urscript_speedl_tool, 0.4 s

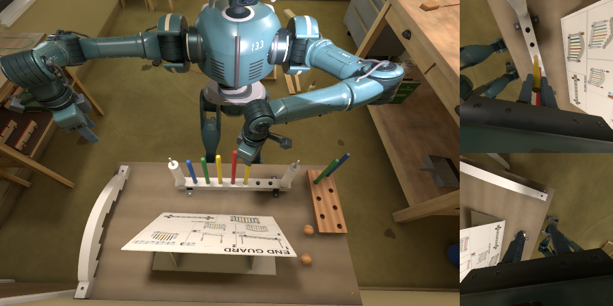R -392 477 345, 0 100 1, -49 -1 87, 48. L 68 575 308, 0 100 -1, -51 -1 -86, 15. Base. Camera 807, 0 87 50, 100 -1 0

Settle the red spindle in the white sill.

speedl(in_tool([0.000, 0.000, 0.000, 0.00, 0.00, 0.00]), a=5) # right
rq_move(144) # right
speedl(in_tool([0.000, 0.000, 0.001, 0.01, 0.00, 0.00]), a=5) # left
rq_move(181) # left
set_base([0.000, 0.000, 0.000])
